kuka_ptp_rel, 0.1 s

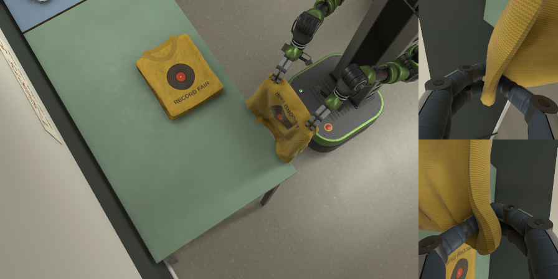R joints -25 -3 127 -1 -98 2, 536 -15 1093, 84 36 -41, 37 16 91, 5, tips 0 -13 144, 12 8 147, -12 11 146. L joints -9 -9 133 -9 -99 18, 536 212 1094, 89 19 -41, -40 -9 -91, 4, tips 0 12 147, 12 -8 148, -12 -10 148. Torso joints 725. Base. Camera 1145 485 2715, -15 -26 -96, -84 54 -1

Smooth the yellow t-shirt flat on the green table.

R: PTP_REL {A1 -0.07, A2 -0.04, A3 -0.05, A4 -0.03, A5 0.08, A6 0.06}
R: GRIP(0.0)
L: PTP_REL {A1 0.03, A2 -0.05, A3 -0.02, A4 0.02, A5 0.07, A6 -0.02}
L: GRIP(0.0)
SET_torso({t1 -9.0})
